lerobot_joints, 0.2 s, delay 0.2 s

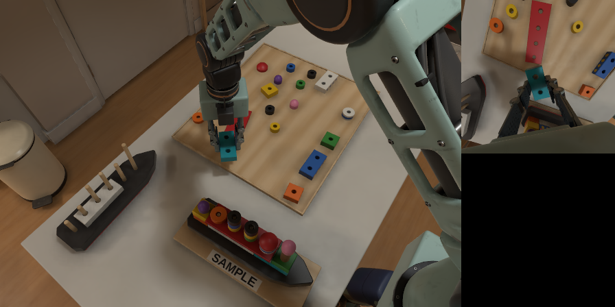R joints 4 43 -14 99 14 40 22, 524 -127 109, -1 -1 -100, -73 -68 1, 37. Torso joints 385. Base. Camera 218 230 767, 35 -42 -83, -79 -61 -2
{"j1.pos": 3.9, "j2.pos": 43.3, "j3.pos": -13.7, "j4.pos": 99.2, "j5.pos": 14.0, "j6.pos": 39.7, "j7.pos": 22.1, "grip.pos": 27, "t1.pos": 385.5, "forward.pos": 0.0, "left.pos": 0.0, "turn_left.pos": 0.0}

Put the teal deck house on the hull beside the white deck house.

{"j1.pos": -6.8, "j2.pos": 45.6, "j3.pos": -19.0, "j4.pos": 87.5, "j5.pos": 17.0, "j6.pos": 50.1, "j7.pos": 45.7, "grip.pos": 18, "t1.pos": 385.5, "forward.pos": 0.0, "left.pos": 0.0, "turn_left.pos": 0.0}
